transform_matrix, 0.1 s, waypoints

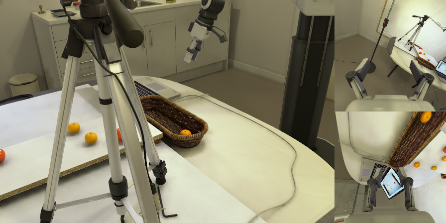R 475 -598 253, 3 -37 -93, 94 -29 15, 42. L 581 326 307, 78 -62 -13, -53 -75 41, 96. Camera 1636 -461 612, -87 -18 -45, -18 98 -4
right matrix: 0.327 0.944 0.034 0.475 0.883 -0.293 -0.367 -0.598 -0.337 0.150 -0.930 0.253; gripper: 0.042
left matrix: 0.347 -0.526 0.777 0.581 0.249 -0.747 -0.617 0.326 0.904 0.408 -0.128 0.307; gripper: 0.096

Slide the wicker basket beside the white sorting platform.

right matrix: 0.545 0.837 0.052 0.491 0.777 -0.481 -0.406 -0.617 -0.315 0.261 -0.912 0.240; gripper: 0.041
left matrix: 0.345 -0.527 0.777 0.580 0.250 -0.746 -0.617 0.326 0.905 0.407 -0.126 0.307
